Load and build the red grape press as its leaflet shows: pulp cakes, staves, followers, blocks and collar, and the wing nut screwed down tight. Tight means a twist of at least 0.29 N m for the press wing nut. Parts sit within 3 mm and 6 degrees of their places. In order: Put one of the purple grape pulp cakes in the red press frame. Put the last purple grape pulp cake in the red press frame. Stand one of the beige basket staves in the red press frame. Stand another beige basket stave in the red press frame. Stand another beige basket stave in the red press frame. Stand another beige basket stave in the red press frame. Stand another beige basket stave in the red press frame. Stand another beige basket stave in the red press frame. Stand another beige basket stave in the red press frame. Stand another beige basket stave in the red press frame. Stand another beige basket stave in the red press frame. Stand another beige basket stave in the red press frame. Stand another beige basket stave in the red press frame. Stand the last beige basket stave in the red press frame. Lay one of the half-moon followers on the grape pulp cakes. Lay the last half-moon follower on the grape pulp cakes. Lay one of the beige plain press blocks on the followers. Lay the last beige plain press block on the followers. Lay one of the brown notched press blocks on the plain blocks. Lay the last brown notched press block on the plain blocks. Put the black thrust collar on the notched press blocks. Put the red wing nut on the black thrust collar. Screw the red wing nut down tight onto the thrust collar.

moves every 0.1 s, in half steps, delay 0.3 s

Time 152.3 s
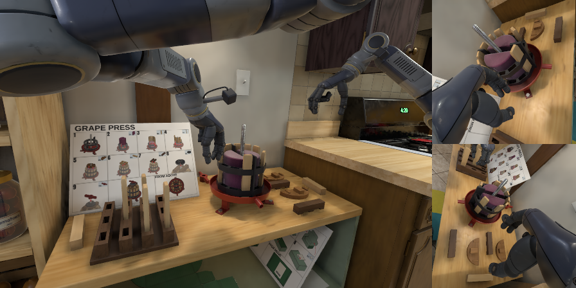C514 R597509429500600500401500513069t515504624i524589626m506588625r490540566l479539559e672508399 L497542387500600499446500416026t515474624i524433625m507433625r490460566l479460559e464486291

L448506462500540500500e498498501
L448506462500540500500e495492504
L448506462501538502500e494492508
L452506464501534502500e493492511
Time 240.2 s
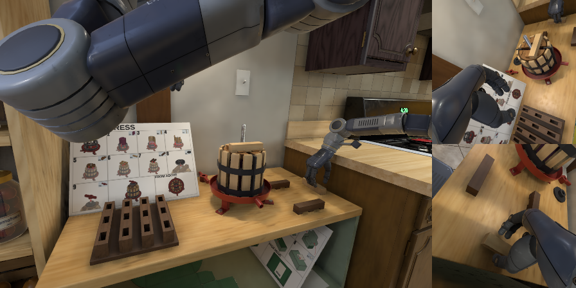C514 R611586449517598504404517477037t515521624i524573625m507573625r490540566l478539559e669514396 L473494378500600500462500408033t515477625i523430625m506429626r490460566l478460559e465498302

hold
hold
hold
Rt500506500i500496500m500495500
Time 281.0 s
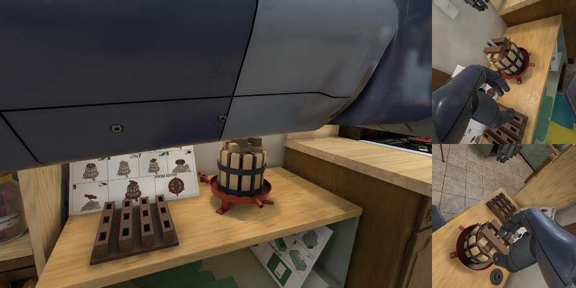C514 R550499431500600500420500439032t515523624i524570625m506570625r490540566l479539560e634487440 L497509350500600500462500408032t515476624i524430625m506430625r490460566l479461559e468497263

hold
R500500500t500498500i500503500m500503500
R498514510500502500500t500494500i500507500m500507500
R493534524500506500500
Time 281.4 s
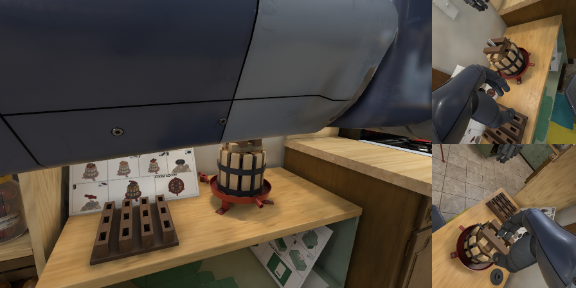C514 R551499431500600500420500439032t515523624i524570625m506570625r490540566l479539560e634487440 L497509349500600500462500408032t515476624i524430625m506430625r490460566l479461559e468497263

R489554537500510500500m500504500
R485570548500514500500e500538500
R483578555500516500500e502536499
R482580556501516502500e499538498
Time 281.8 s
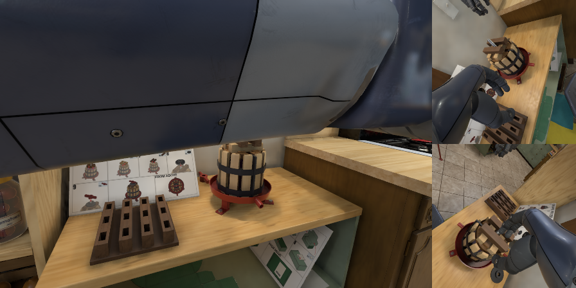C514 R549506436500600500418500443044t515518624i524576625m506577625r490540566l479539560e634491440 L497509349500600500462500408032t515476624i524430625m506430625r490460566l479461559e468497263

R479580553503514500500e493536501
R477582550502514499500e484538503
R473582548500516500500e480538504
R468582547501516502500e477536503
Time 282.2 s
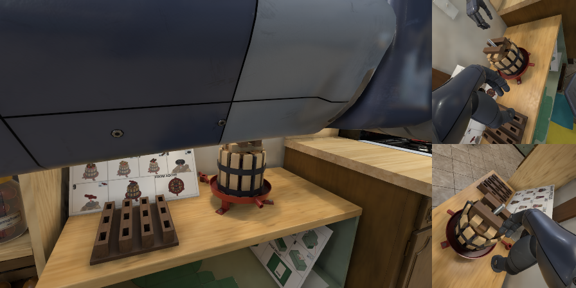C514 R544523448500600500412500453045t515517624i524577625m506577625r490540566l479539560e633499440 L497509350500600500462500408032t515476624i524430625m506430625r490460566l479461559e468497263

R466582544503516500500e474536503
R463580541503516500500e470534504
R458580537501516502500e463534505
R454580535501514502500e457534504
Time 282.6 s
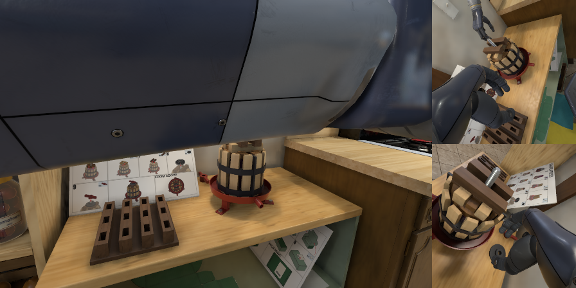C514 R538542459500600499407500463045t515517624i524577625m506577625r490540566l479539560e628507441 L497509350500600500462500408032t515476624i524430625m506430625r490460566l479461559e468497263

R453580534501514502500e454530504
R450580531501516502500
R450576528503516500500
R451572525503514500500
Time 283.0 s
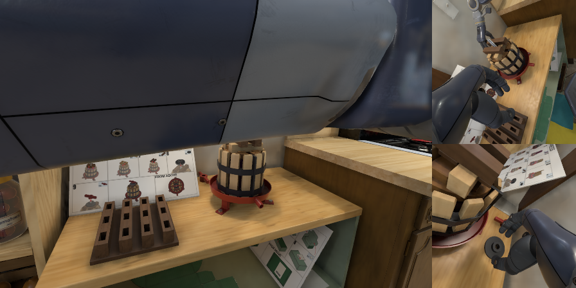C514 R528560468500600499404500474045t515517624i524577625m506577625r490540566l479539560e620514442 L497509350500600500462500408032t515476624i524430625m506430625r490460566l479461559e468497263

R458560522501512502500
R469544515501510502500
R484522508
R496504501
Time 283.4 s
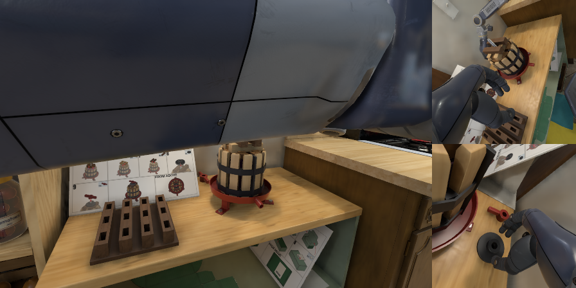C514 R517576473501600500401501484045t515517624i524577625m506577625r490540566l479539560e609521442 L497509349500600500462500408032t515476624i524430625m506430625r490460566l479461559e468497263

Re498492504
hold
hold
R500520497
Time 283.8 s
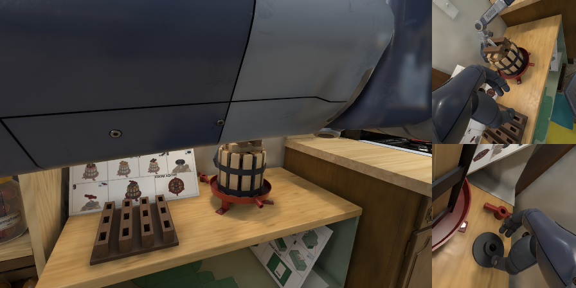C514 R515579475500600500401500486045t515517624i524577625m506577625r490540566l479539560e606521441 L497509349500600500462500408032t515476624i524430625m506430625r490460566l479461559e468497263

R500540497
R502544496
R500538497
R500522497
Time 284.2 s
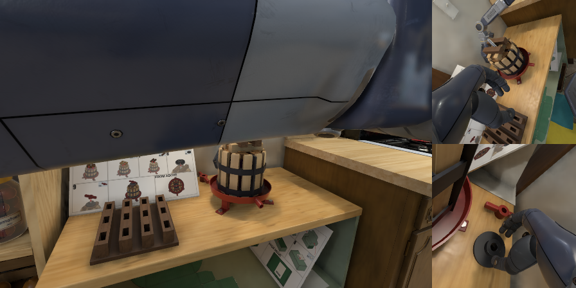C514 R515583475500600500401500486045t515517624i524577625m506577625r490540566l479539560e605523441 L497509349500600500462500408032t515476624i524430625m506430625r490460566l479461559e468497263

hold
hold
Rt500506500i500495500m500495500
hold
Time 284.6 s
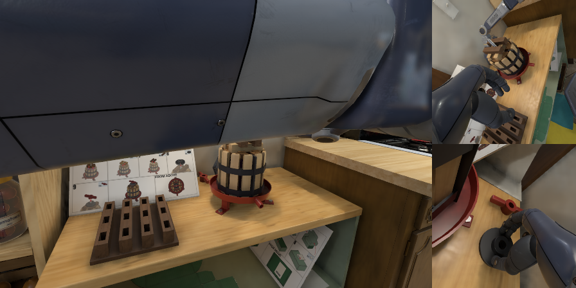C514 R515589474500600500401500486045t515517624i524577625m506577625r490540566l479539560e604526439 L497509349500600500462500408032t515476624i524430625m506430625r490460566l479461559e468497263

Ri500495500m500495500
Rt500505500i500495500m500495500
Ri500495500m500495500
Rt500504500i500495500m500495500
Rt500505500i500495500m500495500
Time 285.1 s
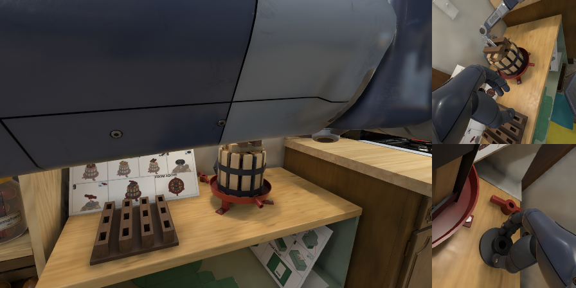C514 R515589474500600500401500486035t515521624i524572625m506572625r490540566l479539560e604526439 L497509349500600500462500408032t515476624i524430625m506430625r490460566l479461559e468497263

Rt500501500i500499500m500499500
Rt500509498i499497499m500496498r500500499l500500499
Rt501517496i499493498m500493497r500500497l500500497
Rt502523493i498490497m499490496
Rr500500497l501500497
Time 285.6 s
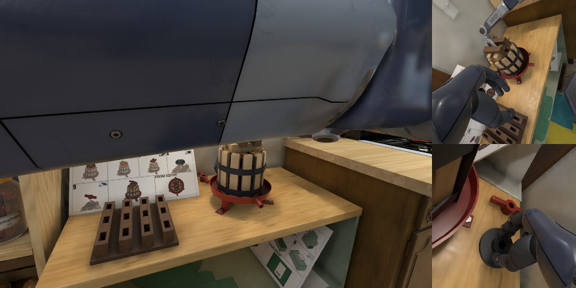C514 R515589474500600500401500486029t515523625i524567626m506568626r490540566l479539560e604526439 L497509349500600500462500408032t515476624i524430625m506430625r490460566l479461559e468497263

R502488499t502522494i498489497m499489496r500500497l501501497
R502464499i499489497
R502436496t501519495i499490498r500500497l500500498e511470514
R503414487t501521494i499489497r500501497l500500498e518460516
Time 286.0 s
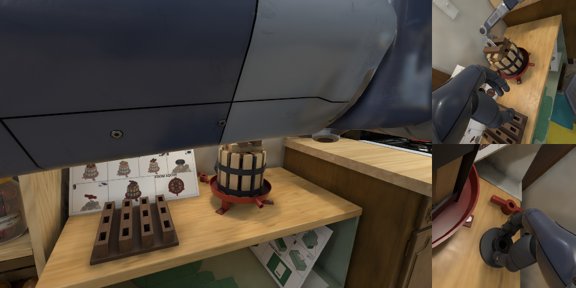C514 R515588474500600500401500486026t515525624i523566625m506567625r490540562l479539556e605526440 L497509349500600500462500408032t515476624i524430625m506430625r490460566l479461559e468497263

R505404478l500500498e523458515
R506400469r500501498l500501498e524456514
R507398468i498490497r500501498e523456512
R508396465e519454510
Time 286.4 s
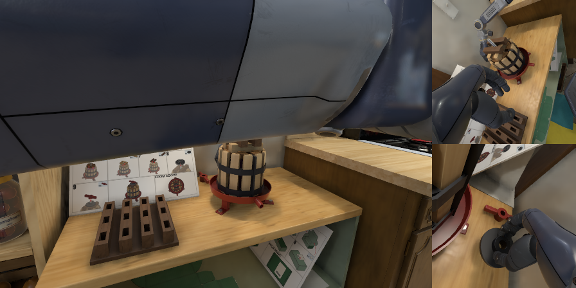C514 R516572472500600500401500486026t515525624i524566625m506567625r490540559l479540553e609518442 L497509350500600500462500408032t515476624i524430625m506430625r490460566l479461559e468497263

R509396464497500500500e518452509
R509396464r499501499l500501499e512452508
R508398465e511452507
R506396464e505450506
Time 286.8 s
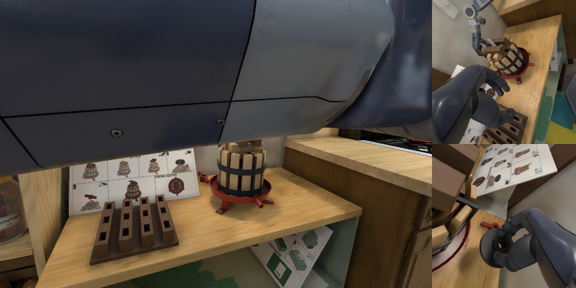C514 R517550465500600500401500486026t515525624i524566625m505567625r490541557l479541552e615508445 L497509350500600500462500408032t515476624i524430625m506430625r490460566l479461559e468497263

R508400457500500500500e508450504
R512404449e507450502
R516416438e511454501
R517430424e513458497
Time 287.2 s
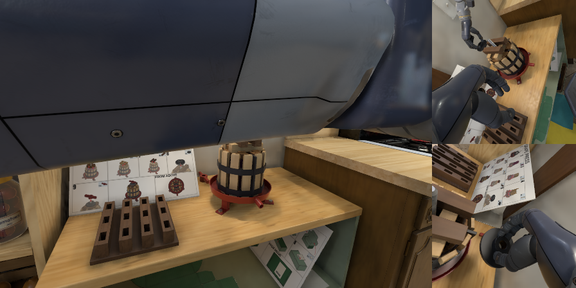C514 R519529457500600500401500487026t515525624i524566625m505567625r490542556l478542551e617498446 L497509350500600500462500408032t515476624i524430625m506430625r490460566l479461559e468497263

R518452412e515470496
R521474405e519482495
R521494415e519490495
R516504435500502500500
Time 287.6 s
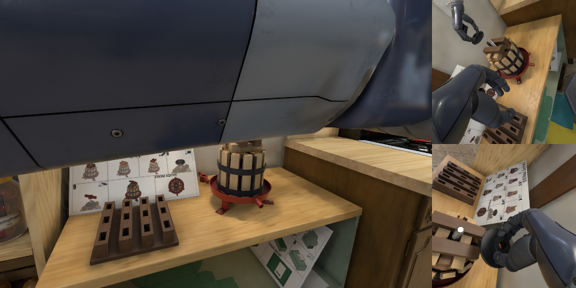C514 R522514441500600500401500487026t515525624i524566625m505567625r490542556l478542551e621489445 L497509349500600500462500408032t515476624i524430625m506430625r490460566l479461559e468497263

R508506460
R504502483
R502498496
hold
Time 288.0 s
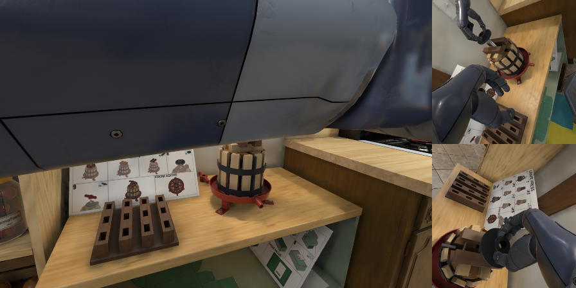C514 R526515427500600500401500488026t515525624i524566625m505567625r490542556l478542551e624487444 L497509349500600500462500408032t515476624i524430625m506430625r490460566l479461559e468497263

hold
hold
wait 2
R503498500
hold
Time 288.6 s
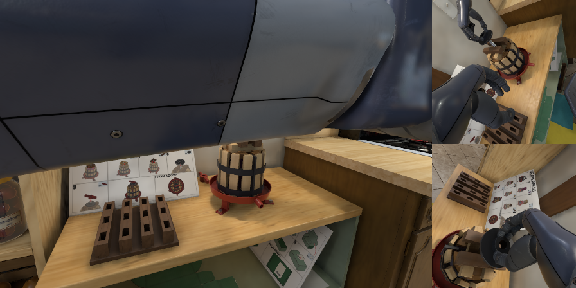C514 R526515427500600500401500487026t515525624i524566625m505567625r490542556l478542551e624487444 L497509349500600500462500408032t515476624i524430625m506430625r490460566l479461559e468497263

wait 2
R502498496496500501500
R501502494493500501500
R502504496
R502506499
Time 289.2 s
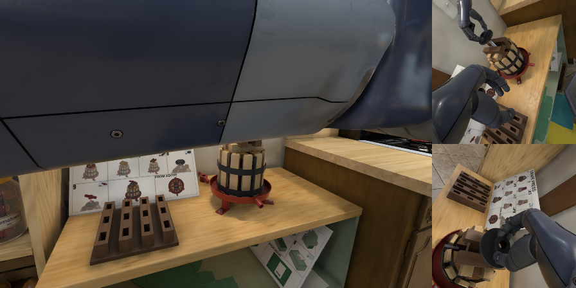C514 R526515427500600499401500487026t515525624i524566625m505567625r490542556l478542551e624488444 L497509349500600500462500408032t515476624i524430625m506430625r490460566l479461559e468497263

R502508499500500500500
R503510497
R503514497
R502518499
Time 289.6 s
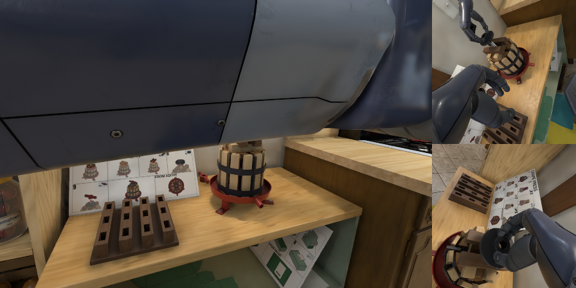C514 R526517426500600496401499488026t515525624i524566625m505567625r490542556l478542551e624490444 L497509349500600500462500408032t515476624i524430625m506430625r490460566l479461559e468497263

R500520497
R500524497e504508499
R502524499
R502518499
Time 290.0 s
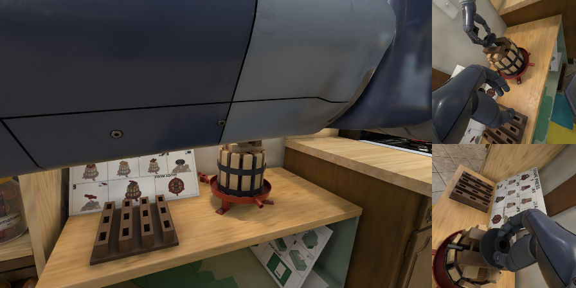C514 R526521426500600496401499487026t515525624i524566625m505567625r490542556l478542551e625493444 L497509349500600500462500408032t515476624i524430625m506430625r490460566l479461559e468497263

R503512497
R503508497
hold
hold
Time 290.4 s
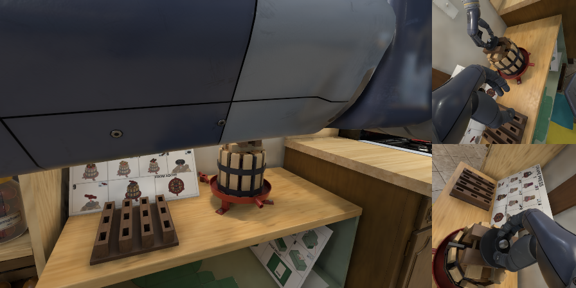C514 R526526426500600496401500487026t515525624i524566625m505567625r490542556l478542551e626495444 L497509349500600500462500408032t515476624i524430625m506430625r490460566l479461559e468497263

R500500497t500516496i499492498m501491497r500501500
Rt500505499i500497499m500497499
R502498499t500499500i500501500m500501500r500499500
Rt500498500i500502500m499502500r500499500
Rt500497500i500504500m500503500
Rt500496500i500504500m500504500
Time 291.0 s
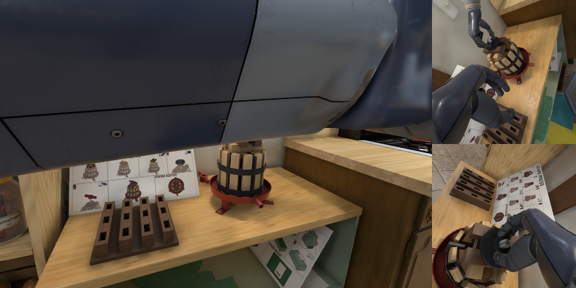C514 R526527426500600496401500487029t515524624i524567625m506568625r490542556l478542551e626495444 L497509349500600500462500408032t515476624i524430625m506430625r490460566l479461559e468497263

Rt500493500i500509500m500508500r500499504l500500503
R502496499t500495500m501506500l500499503
R500476497r500499507l501498506
R501454502
R501452523500496500500r500500504l500500503
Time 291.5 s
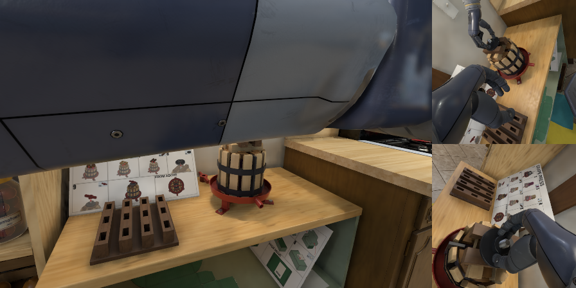C514 R526527426500600496401499487041t515518624i524574625m505575625r490541558l478541552e626495444 L497509349500600500462500408032t515476624i524430625m506430625r490460566l479461559e468497263

R498466545500494500500r500500502l500500502e491488505
R499506565500492500500r500500502e491510502
R498546577502490499500e491534502
R494566578503490500500l501500501e488544502
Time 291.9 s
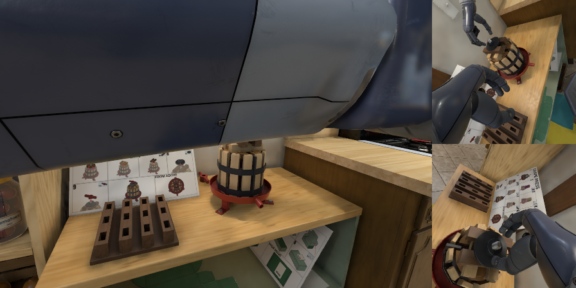C514 R526518430500600496401499486045t515517624i524577625m506577625r490540564l478540557e624492444 L497509349500600500462500408032t515476624i524430625m506430625r490460566l479461559e468497263

R487570575503490500500e477540503
R479574569503490500500l500499501e467540504
R471576560503488500500e457538504
R462578552503488500500e447532505
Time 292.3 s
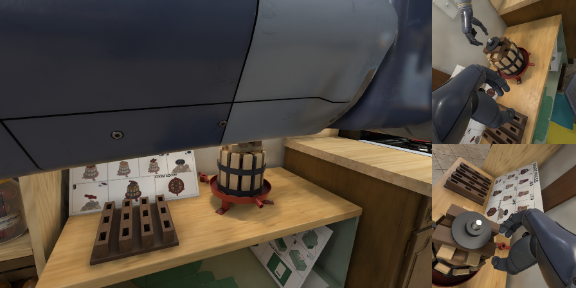C514 R524528446500600497402500479045t515516624i524577625m506577625r490540566l479540559e621500445 L497509350500600500462500408032t515476624i524430625m506430625r490460566l479461559e468497263

R456580544503490500500
R448580535503492500500
R442578527501492502500
R437576518501490502500
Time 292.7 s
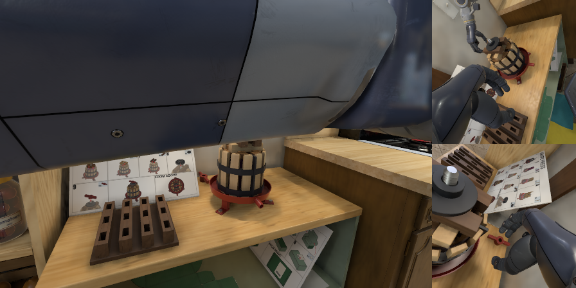C514 R517546460501600498405500470045t515516624i524577625m506577625r490540566l478539560e610508445 L497509349500600500462500408032t515476624i524430625m506430625r490460566l479461559e468497263

R433576513504492502500e413520489
R432574509504492502500e408514483
R437568508503492500500
R451554507501494502500
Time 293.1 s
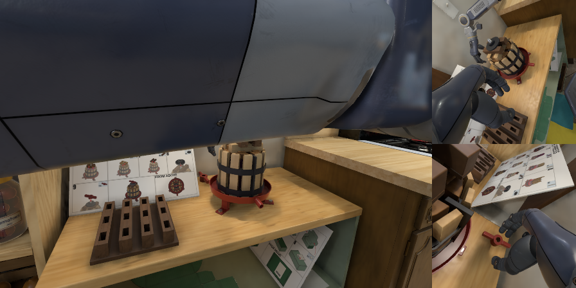C514 R504563465501600498407500464045t515516624i524577625m506577625r490540566l478539560e593514444 L497509350500600500462500408032t515476624i524430625m506430625r490460566l479461559e468497263

R465538505501496502500
R483518501
hold
hold
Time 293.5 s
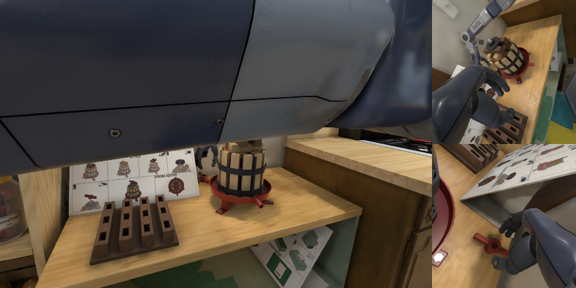C514 R491577468501600499409500459045t515516624i524577625m506577625r490540566l478539560e574516438 L497509349500600500462500408032t515476624i524430625m506430625r490460566l479461559e468497263

R503498500
hold
hold
R502518496
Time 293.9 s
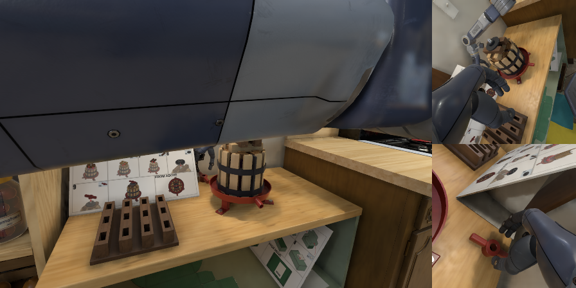C514 R490579468500600500409500458045t515516624i524577625m506577625r490540566l478539560e573516437 L497509349500600500462500408032t515476624i524430625m506430625r490460566l479461559e468497263

R502540496
R502548496
R502540496
R502522496
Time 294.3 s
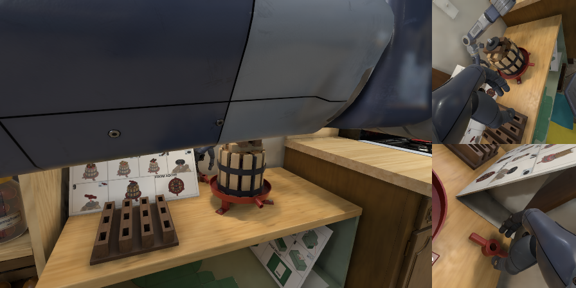C514 R490582468500600500409500458045t515516624i524577625m506577625r490540566l478539560e571517436 L497509349500600500462500408032t515476624i524430625m506430625r490460566l479461559e468497263

hold
hold
hold
Rt500505500i500496500m500496500
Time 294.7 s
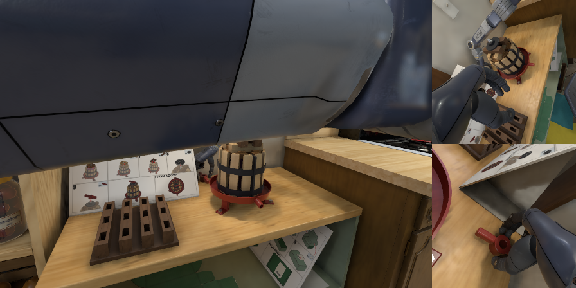C514 R489589467500600499409500458045t515516624i524577625m506577625r490540566l478539560e569519434 L497509349500600500462500408032t515476624i524430625m506430625r490460566l479461559e468497263

Ri500495500m500495500
Rt500505500i500495500m500495500
Rt500505500i500495500m500495500
Ri500495500m500495500
Rt500499500i500495500m500495500
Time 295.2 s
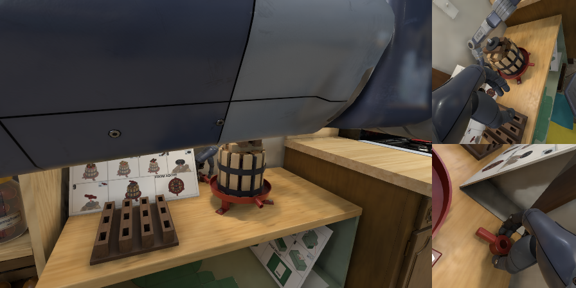C514 R489589467500600500409500458038t515520624i524573625m506573625r490540566l478539560e569519434 L497509349500600500462500408032t515476624i524430625m506430625r490460566l479461559e468497263

Ri500495500m500495500
Ri500494500m500495500
Rt501502500i500499500m500499500
R504498499t501513498i499496499m500496498r500500499l501501499
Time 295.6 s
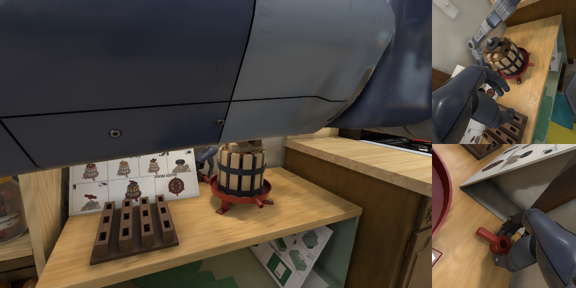C514 R489589467500600500409500458031t515521625i524568626m506568626r490540566l478539560e569519434 L497509349500600500462500408032t515476624i524430625m506430625r490460566l479461559e468497263

Rt502523494i498492497m499492496r500500497l501501497
Rt502528492i498488496m499488495
R503494497t502526492i498487496r500500497
R503472497i498485496m500487495r500500497l501500498
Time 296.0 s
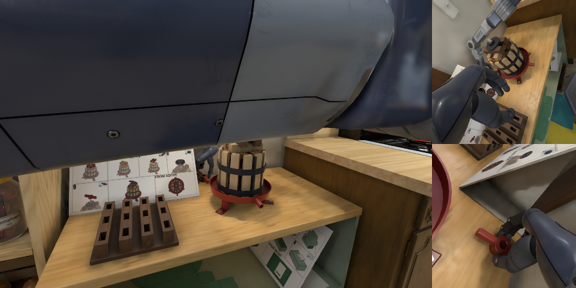C514 R489589467500600500409500458029t515522625i524566626m506566625r490540565l479539559e569519434 L497509349500600500462500408032t515476624i524430625m506430625r490460566l479461559e468497263

R503446495l501500498
R508424491501502502500i498485495r500500497l500500498e544478531
R514410486t502526492i498486495r500500497l500500498e552470532
R521402478e553468529
